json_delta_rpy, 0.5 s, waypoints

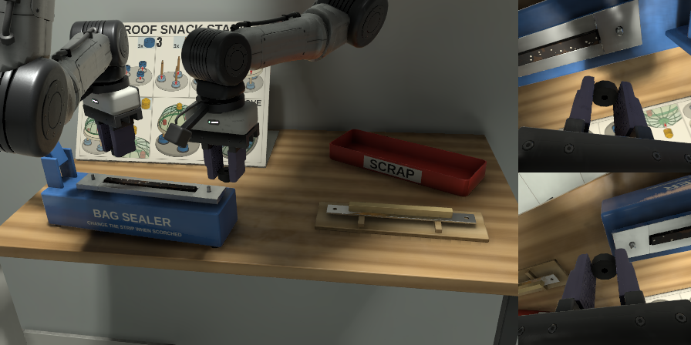R 58 89 126, 0 0 -100, 79 61 0, 25. L 252 195 126, 0 0 -100, 96 28 0, 25. Base. Camera -597 407 488, 77 -44 -45, -52 -85 -5

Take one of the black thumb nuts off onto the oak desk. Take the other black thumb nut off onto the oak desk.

{"right": {"position": {"x": -33.5, "y": -24.4, "z": -5.4}, "rotation": {"roll": 0.0, "pitch": 0.0, "yaw": -30.3}, "grip": 0.21}, "left": {"position": {"x": 12.3, "y": -68.7, "z": -11.7}, "rotation": {"roll": -0.1, "pitch": 0.2, "yaw": -20.7}, "grip": 0.21}}
